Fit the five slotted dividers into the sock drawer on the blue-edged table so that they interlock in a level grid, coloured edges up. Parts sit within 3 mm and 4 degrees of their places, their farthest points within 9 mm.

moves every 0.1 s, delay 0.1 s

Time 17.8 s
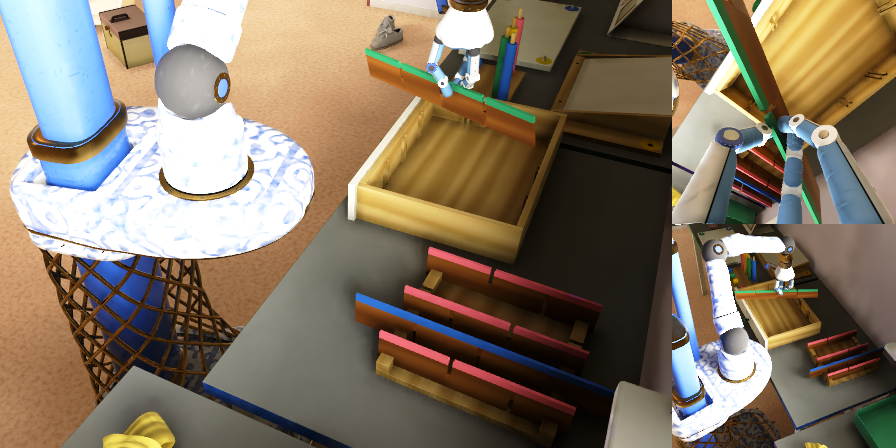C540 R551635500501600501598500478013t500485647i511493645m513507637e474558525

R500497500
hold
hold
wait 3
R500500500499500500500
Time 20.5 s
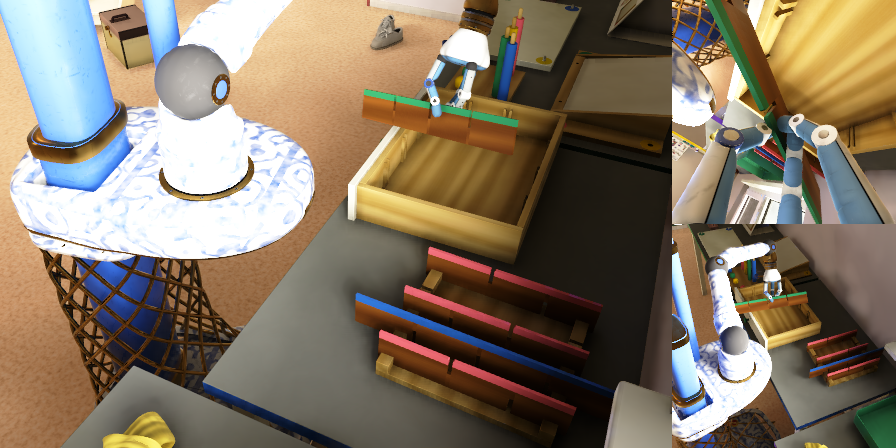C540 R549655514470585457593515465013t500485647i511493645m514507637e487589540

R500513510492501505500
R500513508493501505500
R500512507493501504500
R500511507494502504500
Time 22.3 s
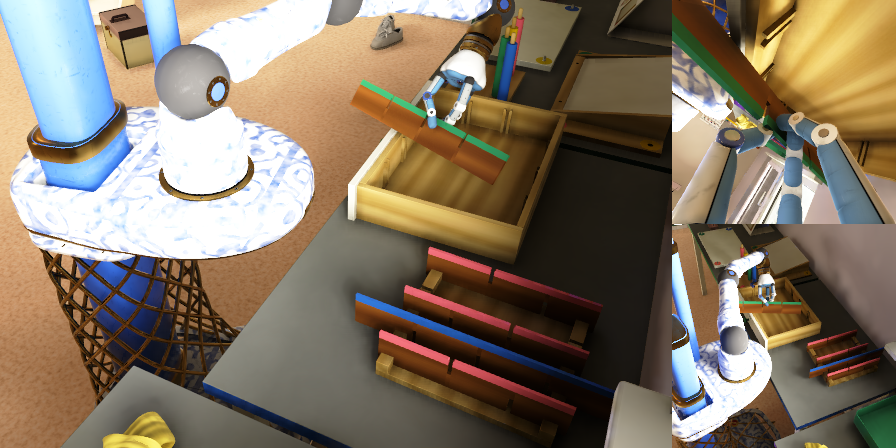C540 R549666521457567440588519457014t500487646i513491644m515506636e499610537

R500482499
R500478499501502499500
R500477499501503499500
R500481499502506498500
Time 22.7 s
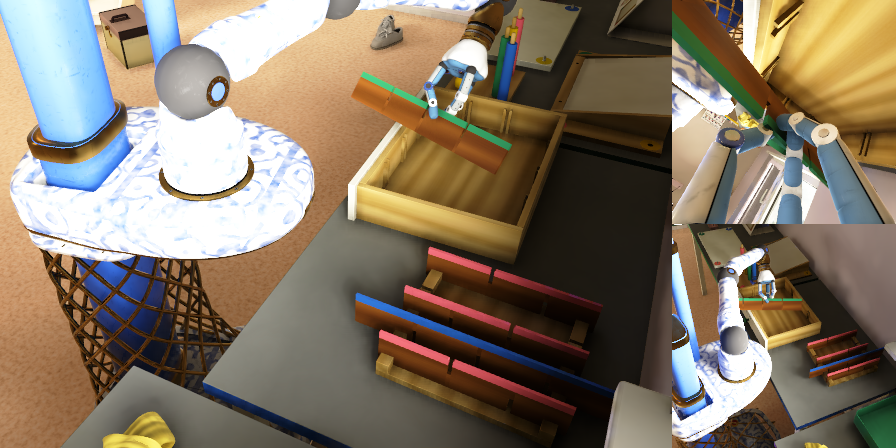C540 R549659521457568441588518456014t500487646i513491644m515506636e498606537

R500486498503509496500
R501492497504511495500e503481492
R501496497505513494500e503480491
R500498497505515493500e500481493
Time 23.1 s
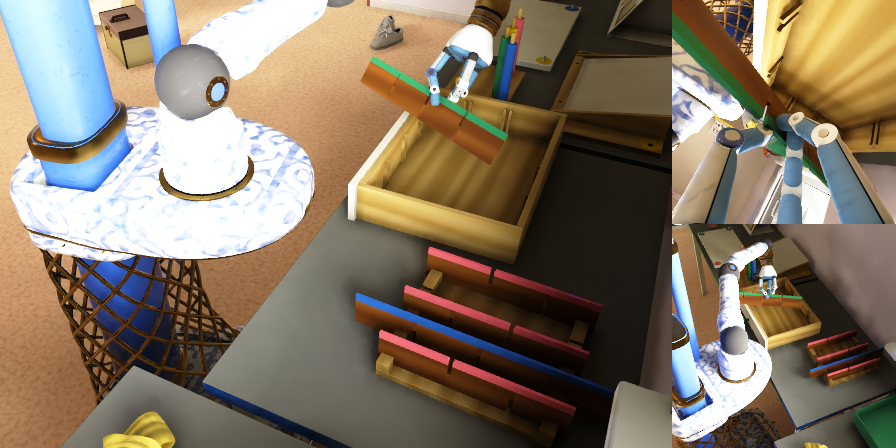C540 R549653521454572449583516447014t500487646i513491644m515506636e499599535

R499498497505516492500
R500498497505515492500
R500499497504515492500
R499499498503516491500
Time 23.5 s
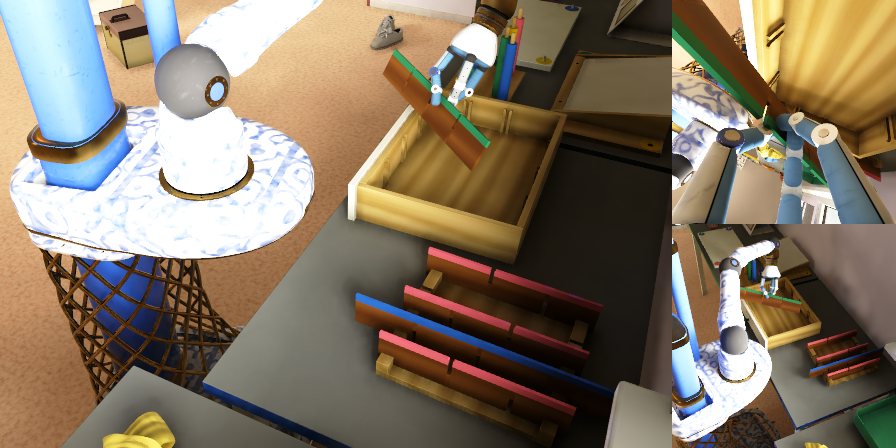C540 R549653520452581465571512430014t500487646i513491644m515506636e499592533

R499499498503516491500
R499499498502515491500
R499499498502515491500
R498499499501515491500e488491505
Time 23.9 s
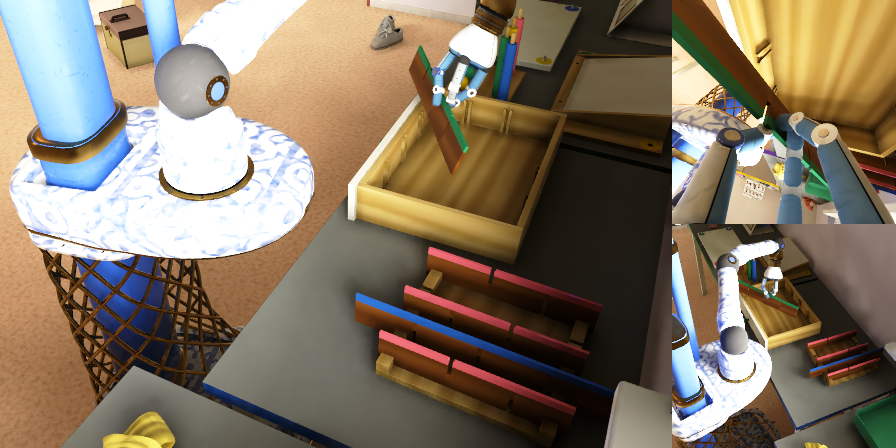C540 R549653520457588480553506416014t500487646i513491644m515506636e495586533

R498498498501516491500
R499499499500516491500
R499500499499515490500
R499503499499515491500
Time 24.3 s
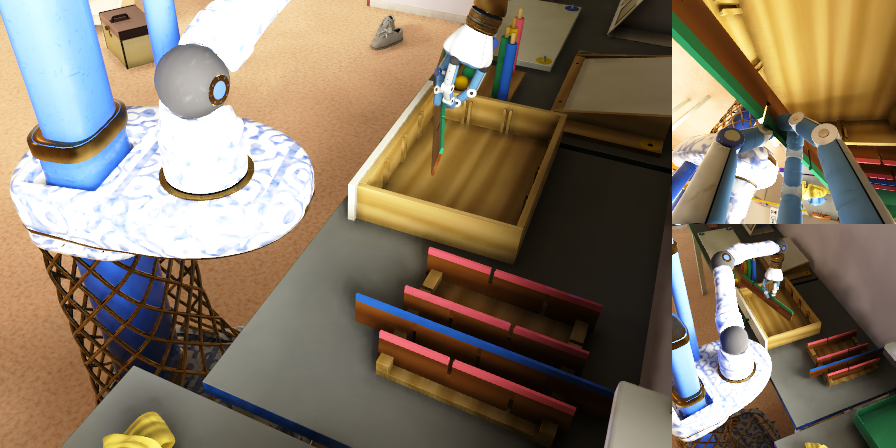C540 R548653519466593490532502405014t500487646i513491644m515506636e490582534

R498505499499514492500
R499507499498512493500e488503509
R499509501498510494500
R499508500499507496500
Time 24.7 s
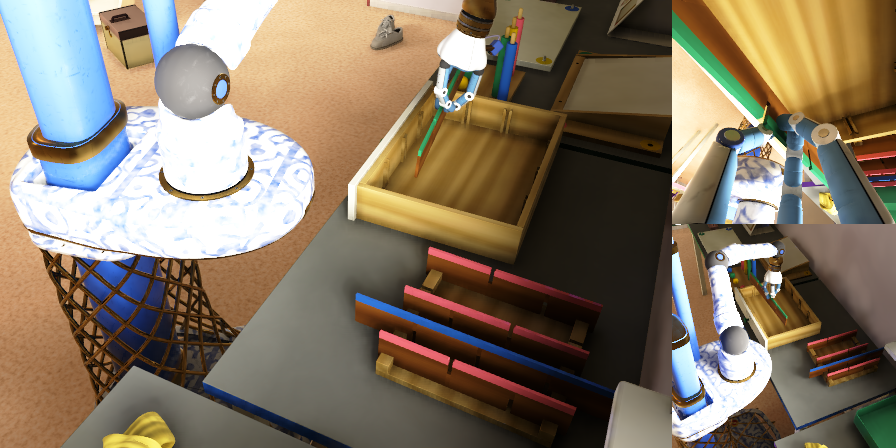C540 R548655519476597494512497401014t500487646i513491644m515506636e485580538

R500507500499504497500
R500504500
hold
R500500500
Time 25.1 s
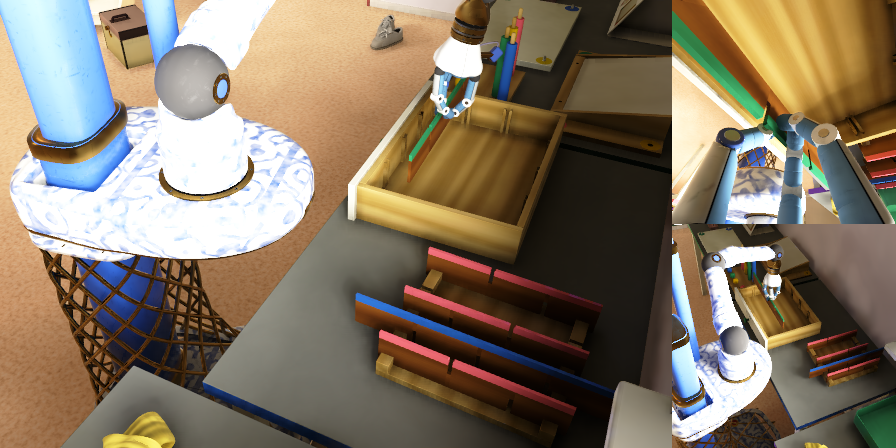C540 R548658519480598494504495400014t500487646i513491644m515506636e483582539

hold
hold
R499502500
R499505500
R499509500499500500500
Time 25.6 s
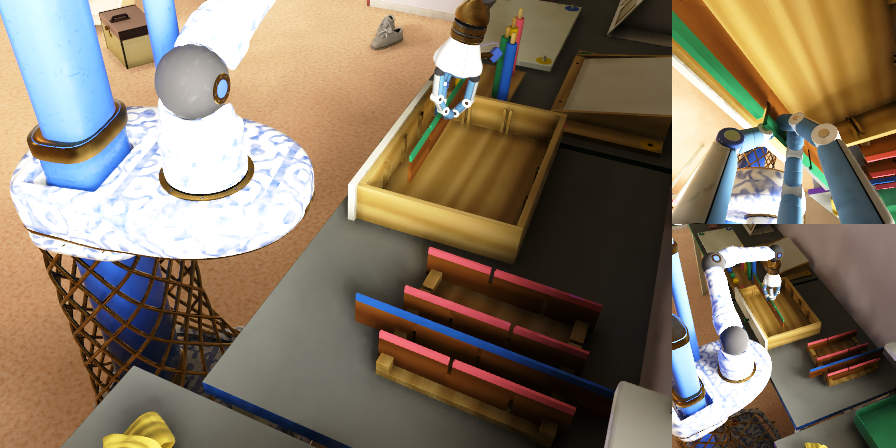C540 R548659519480598494504495400014t500487646i513491644m515506636e483582540

R498513500498500501500
R498511500498500500500
R499507500498500500500
R499507500
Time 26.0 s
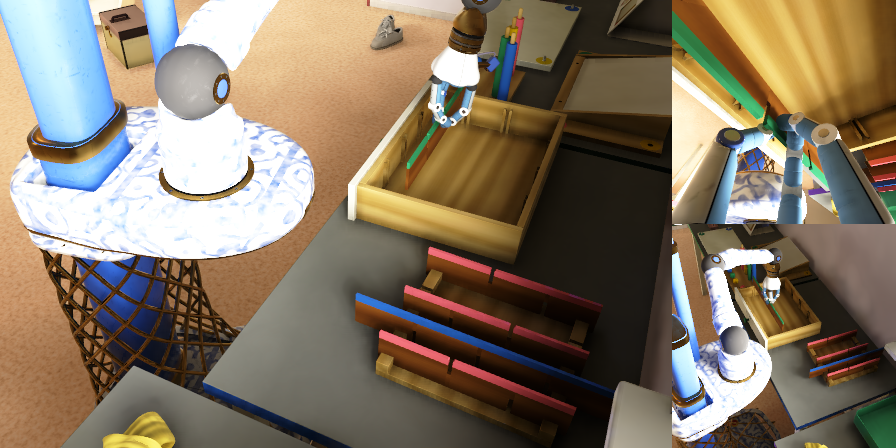C540 R548664519480598492504493400014t500487646i513491644m515506636e483584541

R500508500
R500506500
hold
hold
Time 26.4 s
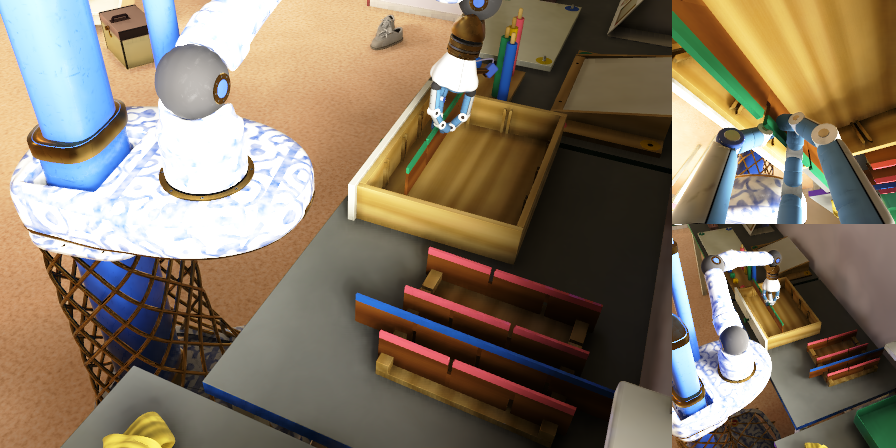C540 R547667519479597491504492400014t500487646i513491644m515506636e483586541

hold
R500500500500499500500
R500501501
R500502501
R500502500
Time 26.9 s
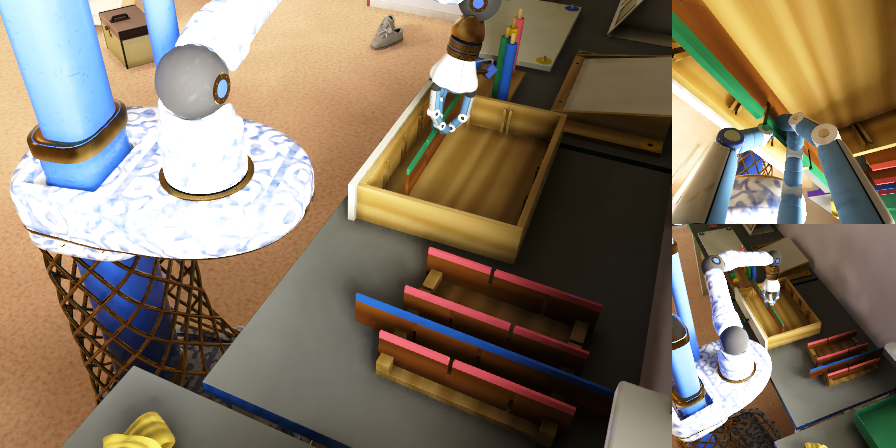C540 R547667520479597491505492400014t500487646i513491644m515506636e483586541

R500503500
R500503500
R500504500
R500505500e500506503
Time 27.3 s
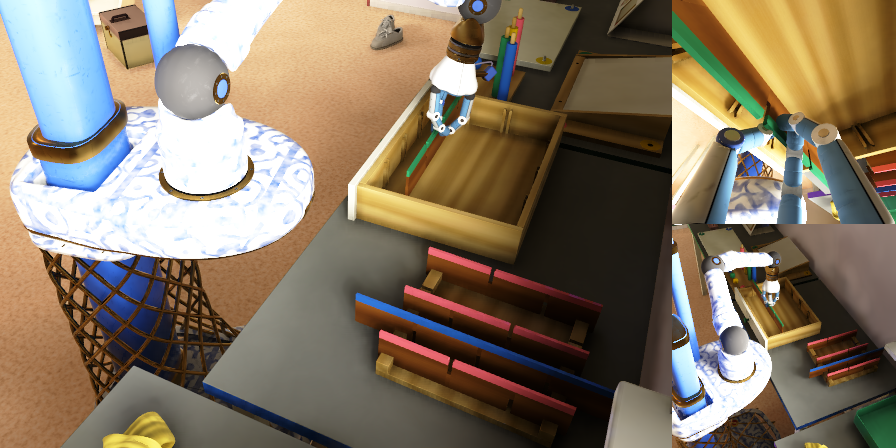C540 R547669520479597491505492400014t500487646i513491644m515506636e483587542

R500505500
R500504500
R500502500
hold
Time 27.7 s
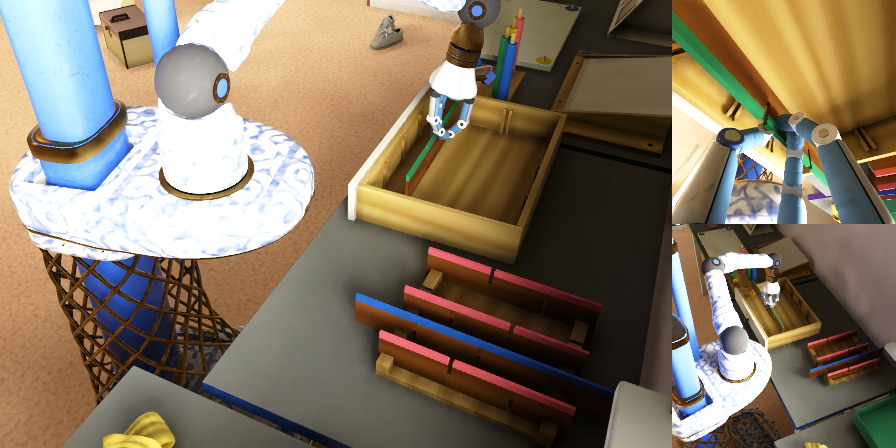C540 R547671520479597491505492400014t500487646i513491644m515506636e484589542

hold
R500503500499499500500
R501506500499499501500
R501509500499499501500
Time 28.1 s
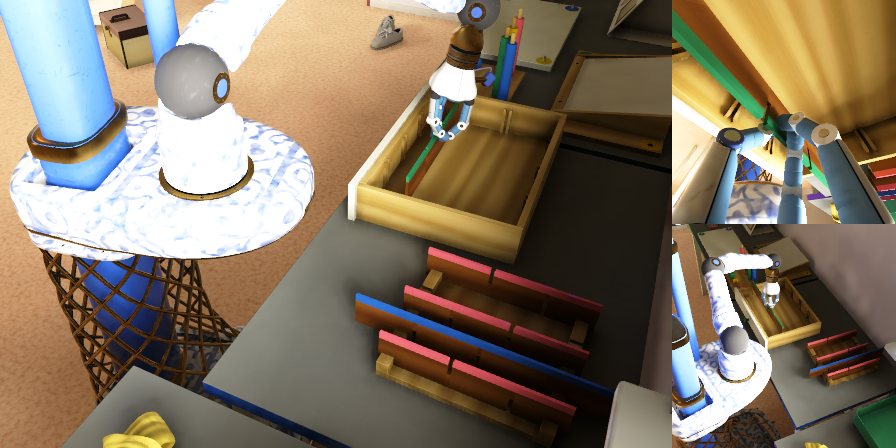C540 R547672520479597490506491401014t500487646i513491644m515506636e484589543

R500511500
R500513500
R500514500
R500514500
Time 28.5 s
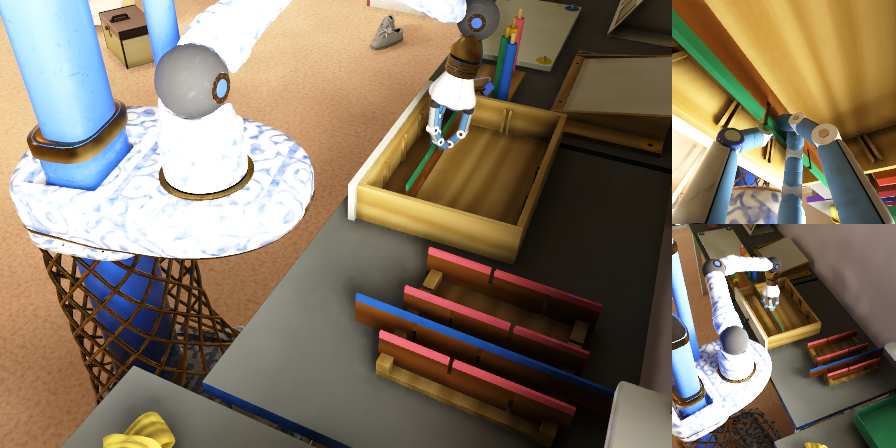C540 R548677520479597489506490401014t500487646i513491644m515506636e485592543

R500513500
R500511500
R500509500
R500506500
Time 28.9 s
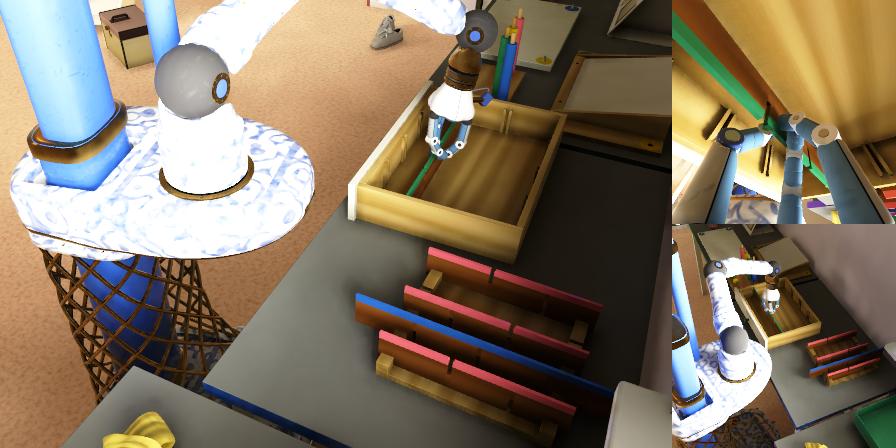C540 R548682520479597489506490401014t500487646i513491644m515506636e486595543

R500504500
R500503500
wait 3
R500502499500499500500
R500501496501497500500e499502501
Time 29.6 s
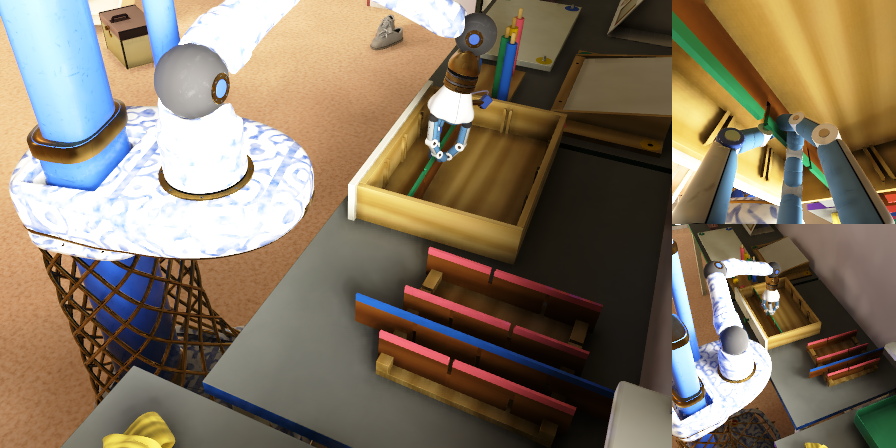C540 R548683520479597489506490401014t500487646i513491644m515506636e486595543

R500501491501494500500
R499502485501490499500
R499501479502488498500
R499501477502486498500
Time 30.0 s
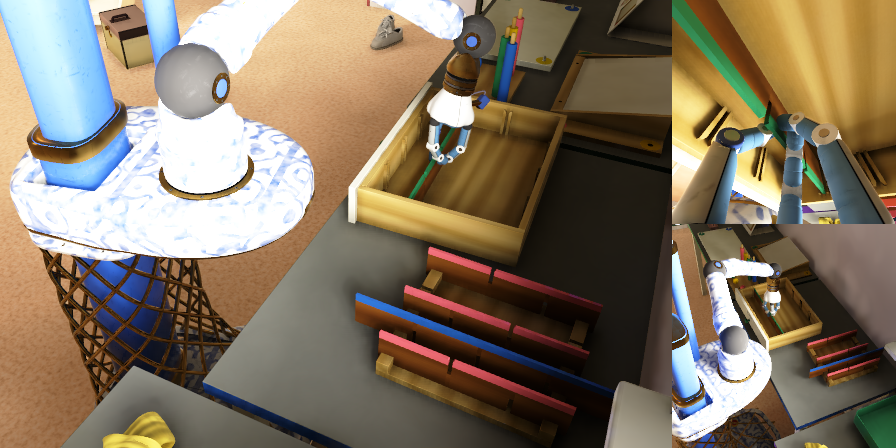C540 R548684516482598490517493402014t500487646i513491644m515506636e486595543

R499502476502485499500
R499501476502485499500
R499501476502485499500e502494496
R499502479501487499500
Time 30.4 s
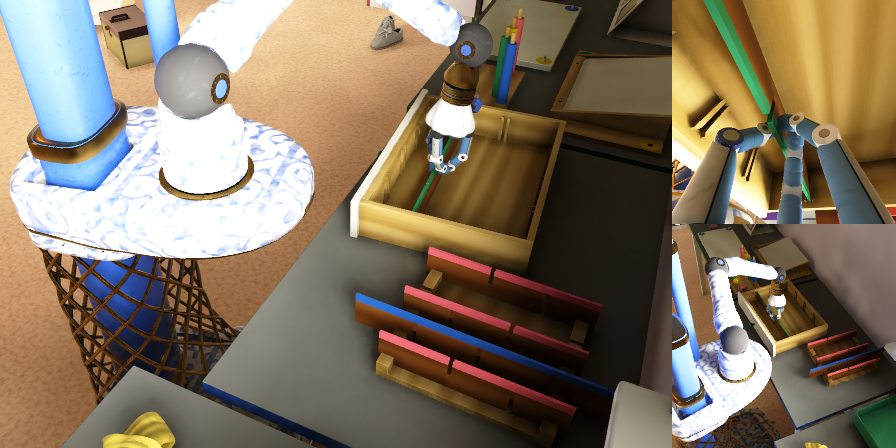C540 R548684507486599491537497407014t500486647i513492645m514506636e487590541

R499502483501490499500
R499501488500493499500
R499501491
R499502495499498500500
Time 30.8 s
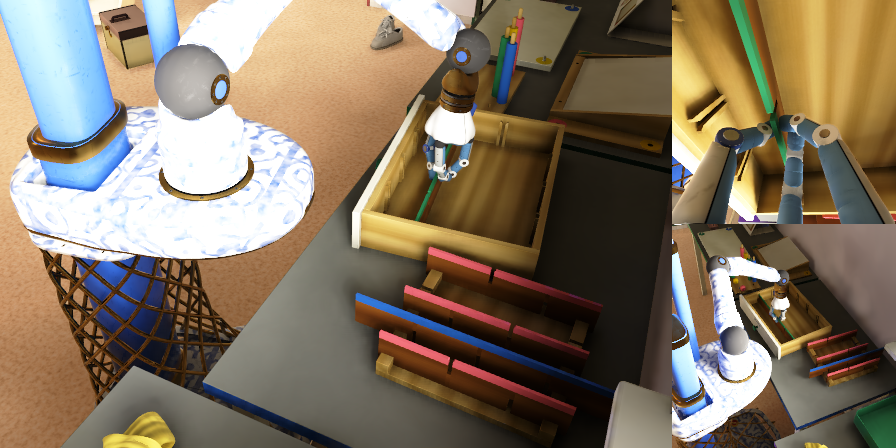C540 R548684502489599491548497412013t500486647i512493645m514507637e488588539

R500502497
Ri463490470
hold
hold
R500501499501493500500t500523487i470491480m510486487
